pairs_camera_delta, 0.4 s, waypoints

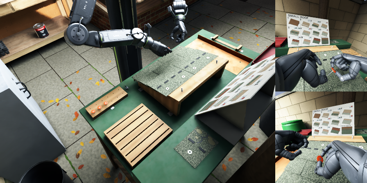R 168 -231 1011, 65 4 76, 62 55 -56, 8, tips 15 25 90, 15 53 91, 6 38 55, -9 35 50, -18 34 45. L 200 -273 1005, -50 83 24, -65 -54 53, 8, tips 14 -25 90, 15 -54 92, 5 -36 62, -9 -34 55, -18 -33 49. Base. Camera 1625, -8 -64 -76

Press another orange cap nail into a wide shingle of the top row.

R: position x=+0 y=+0 z=+0 grip=-4 thumb thumb_x=+0 thumb_y=+2 thumb_z=-1 index index_x=+1 index_y=-2 index_z=-1 middle middle_x=+0 middle_y=+0 middle_z=+0 ring ring_x=+0 ring_y=+0 ring_z=+0 little little_x=+0 little_y=+0 little_z=+0 | L: position x=+3 y=-5 z=-2 rotation rx=+0.0 ry=+0.0 rz=+0.1 thumb thumb_x=+0 thumb_y=+0 thumb_z=+0 index index_x=+1 index_y=+0 index_z=+0 middle middle_x=+0 middle_y=+0 middle_z=+0 ring ring_x=+0 ring_y=+0 ring_z=+0 little little_x=+1 little_y=+1 little_z=+0 | base forward=+0 left=+0 turn_left=+0.0
